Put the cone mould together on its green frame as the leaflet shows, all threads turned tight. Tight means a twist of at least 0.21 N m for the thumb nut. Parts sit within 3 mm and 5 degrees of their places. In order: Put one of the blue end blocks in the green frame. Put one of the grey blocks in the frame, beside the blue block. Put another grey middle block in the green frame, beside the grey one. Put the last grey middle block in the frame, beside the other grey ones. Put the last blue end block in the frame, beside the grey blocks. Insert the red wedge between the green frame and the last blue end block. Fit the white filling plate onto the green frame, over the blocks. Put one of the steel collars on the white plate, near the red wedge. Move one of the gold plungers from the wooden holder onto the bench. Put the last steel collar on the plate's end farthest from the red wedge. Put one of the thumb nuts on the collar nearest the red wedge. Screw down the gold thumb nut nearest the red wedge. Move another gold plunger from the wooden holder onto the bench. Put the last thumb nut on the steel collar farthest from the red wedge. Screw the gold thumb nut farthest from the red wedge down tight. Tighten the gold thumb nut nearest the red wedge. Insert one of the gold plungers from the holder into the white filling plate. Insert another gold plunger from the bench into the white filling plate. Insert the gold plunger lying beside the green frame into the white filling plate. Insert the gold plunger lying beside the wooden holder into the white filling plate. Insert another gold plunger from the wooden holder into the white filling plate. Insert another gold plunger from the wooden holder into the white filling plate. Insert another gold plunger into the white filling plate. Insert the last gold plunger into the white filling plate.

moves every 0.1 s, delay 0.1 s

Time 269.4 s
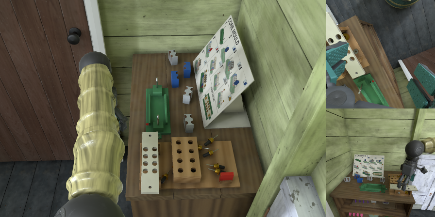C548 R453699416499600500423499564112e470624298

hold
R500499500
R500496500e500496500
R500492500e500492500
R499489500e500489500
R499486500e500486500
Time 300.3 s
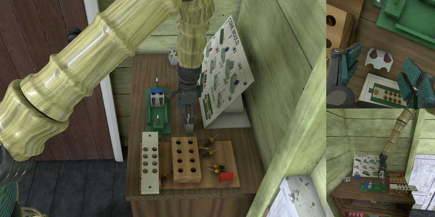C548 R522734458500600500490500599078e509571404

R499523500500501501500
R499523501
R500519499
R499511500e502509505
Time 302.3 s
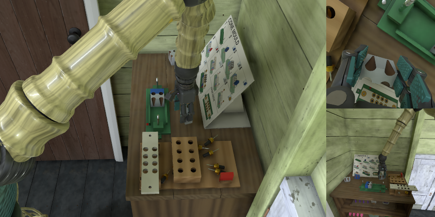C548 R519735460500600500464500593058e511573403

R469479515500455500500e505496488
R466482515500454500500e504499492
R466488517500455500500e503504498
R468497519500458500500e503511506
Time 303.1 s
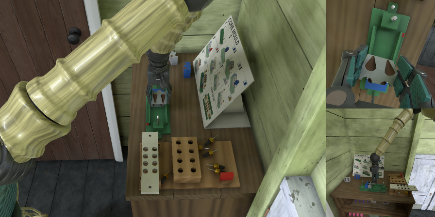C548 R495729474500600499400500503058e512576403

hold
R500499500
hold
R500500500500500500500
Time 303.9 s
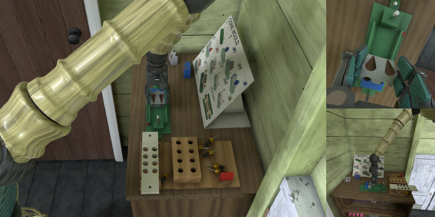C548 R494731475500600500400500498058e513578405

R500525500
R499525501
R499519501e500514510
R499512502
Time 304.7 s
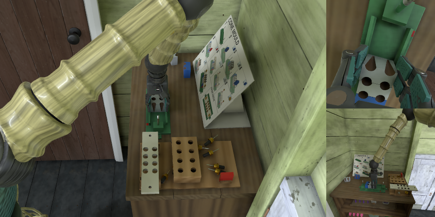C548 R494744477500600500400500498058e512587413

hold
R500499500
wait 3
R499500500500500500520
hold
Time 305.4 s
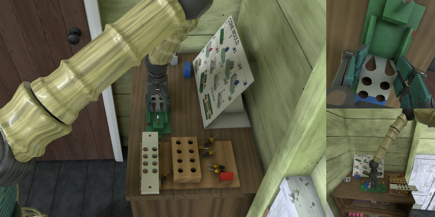C548 R494744477500600500400500498058e512587413

hold
hold
R500497500
R500490500
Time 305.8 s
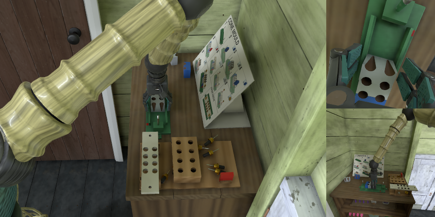C548 R494744477500600500400500498078e512587413

R499482501500502500500
R499475506500507500500
R499474518500514500500e495488498
R499479537500520500500e490498512
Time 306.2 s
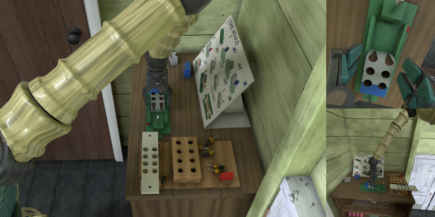C548 R494736479500600500400500505078e511582411

R501487553499524500500e485507524
R504493562499526500500e482514531
R508497564500526500500e482520533
R511498563501525499500e482524534
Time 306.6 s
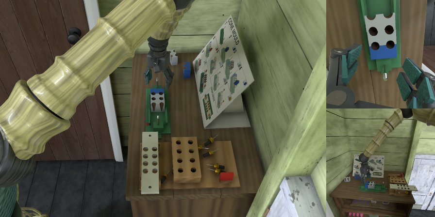C548 R496730502500600499409500540078e506584419

R513499563501525499500
R515501563501526500500
R516503564501527499500
R517505563501527499500e475543535
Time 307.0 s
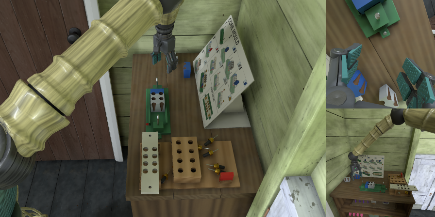C548 R502730529499600499430500572078e497596434

R515506560501526499500e475550533
R514508554501525499500
R511509548501522499500
R507507535501516498500
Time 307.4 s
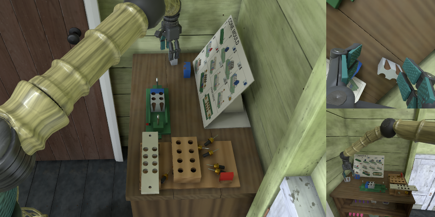C548 R508732554499600499462501593078e486617449

R504505523501511498500
R503502511
R501501503501502499500
hold
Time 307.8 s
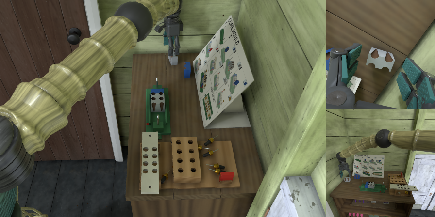C548 R510734562500600499475501597078e477633456

hold
R498507500
R497515501
R497522500
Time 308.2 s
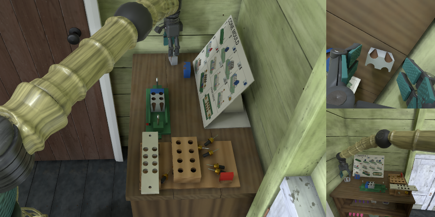C548 R509736563500600500475500597078e477633456

R499524500
R500519500
R500511500
R500504500
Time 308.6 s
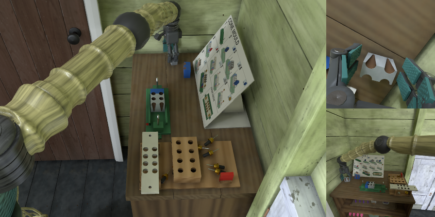C548 R509745563500600500475500597078e475642457

hold
hold
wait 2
R499499500500500500470
hold
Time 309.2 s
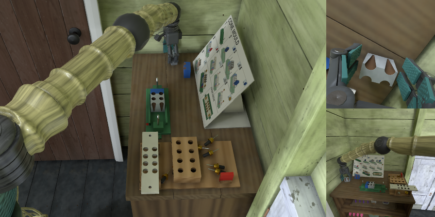C548 R509746563500600500475500597078e474643457

hold
hold
hold
hold
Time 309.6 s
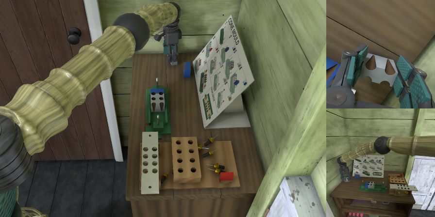C548 R509746563500600500475500597058e474643457

R500498500
R500491500
R500483499
R501475494500497500500
R502471486500493500500e520458489
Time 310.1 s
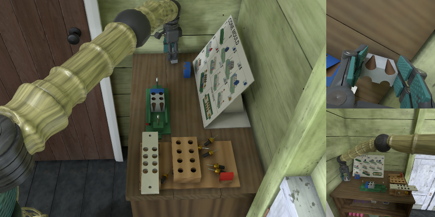C548 R509742562500600500475500597058e475639457

R503474472500488500500
R504479458500485501500
R503481448500482501500
R500479442500479501500e535443461
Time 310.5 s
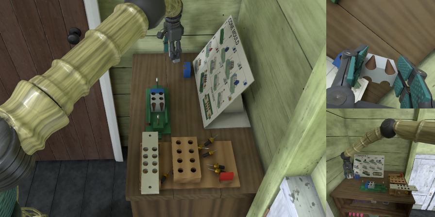C548 R511732549500600501458500591058e486617449

R495478439499478500500e532447458
R492477439499478500500
R490479439499477500500
R488482438498476501500e522463457
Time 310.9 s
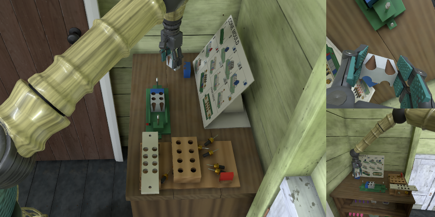C548 R508723523501600502431499572058e499593431

R486486438498474500500e521469457
R485492438499473500500e519474459
R484500438499473500500e517481463
R484509438499473500500e516488467
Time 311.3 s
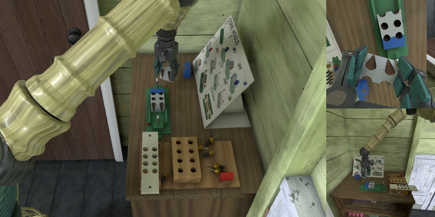C548 R502719496501600501409500541058e508579413

R484517442499474500500e513494475
R486522448499476500500e511499482
R490520461499482500500e508502489
R494514475499489501500e505503495
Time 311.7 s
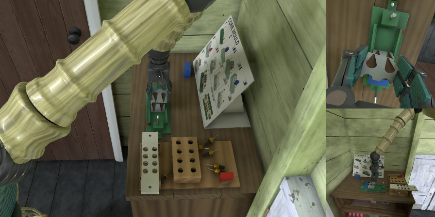C548 R496727473501600501400501505058e513575401

R497507487499494500500e502501498
Re500501500
hold
hold
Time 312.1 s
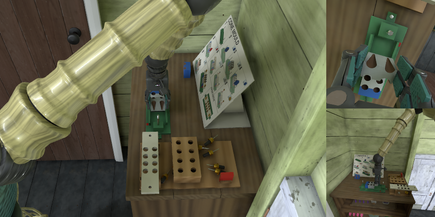C548 R495730468500600500400500498058e514576400

hold
hold
R499506500501500500500
R499513500
R499519500501500501500
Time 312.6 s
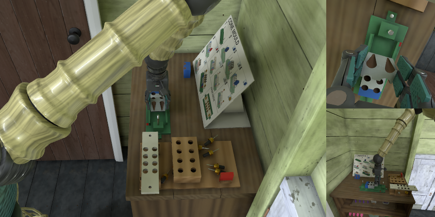C548 R494732468500600501400500498058e514576401

R499521500502500501500
R499519500
R499514501
R499508503
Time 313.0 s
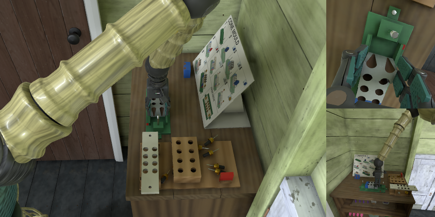C548 R495741468499600502400500498058e514581406

R499505504
hold
R500500501
hold
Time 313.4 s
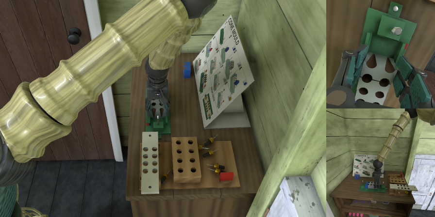C548 R494742469500600502400500498058e513583408

hold
R499501500500500500520
hold
hold
hold
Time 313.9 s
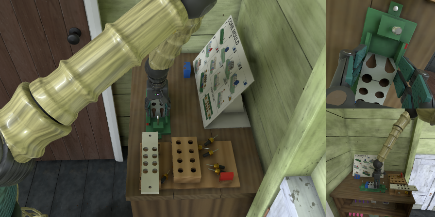C548 R494743469500600502400500498071e513583409

R500498500e503501497
R500492500e503497494
R500484500500499500500e502491490
R501477503500496499500e503489486
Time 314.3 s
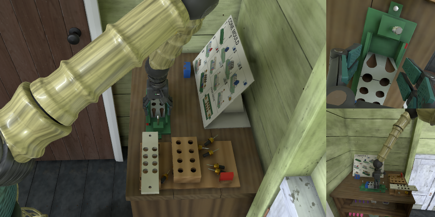C548 R494742470500600502400500498078e514583407

R504473508500493499500
R511479521500486500500
R518489536499479500500e512519497
R525500547499476499500e511531507
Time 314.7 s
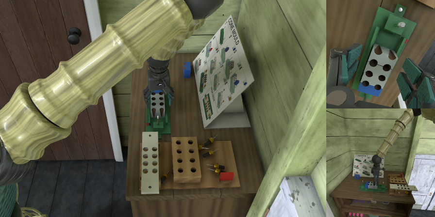C548 R497732474500600503401501486078e516580401

R528504554500475499500e507535515
R528506555500474500500e503537520
R528505555500473499500e500538523
R528505555500472499500e496537525
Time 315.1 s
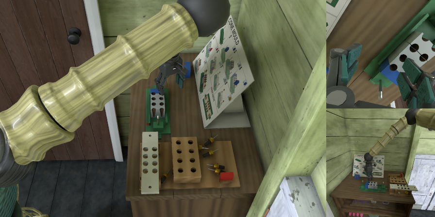C548 R508732495499600501413500451078e519594407

R528505555501470499500e493538527
R528504556501467499500e490540528
R528502555500465499500e485541531
R526501551500463499500e482541532
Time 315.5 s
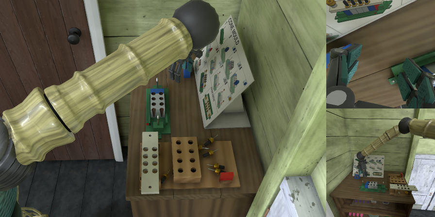C548 R521734519499600500443500418078e517612418

R522501544501464499500
R516500532501472499500
R509499519501482499500
R503500509501492499500
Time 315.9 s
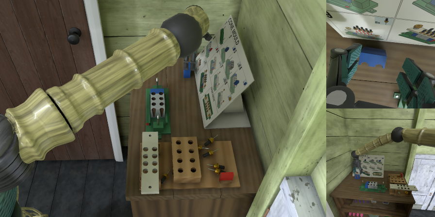C548 R531734537499600499490499401078e509627430

R500499503
hold
hold
R498508501
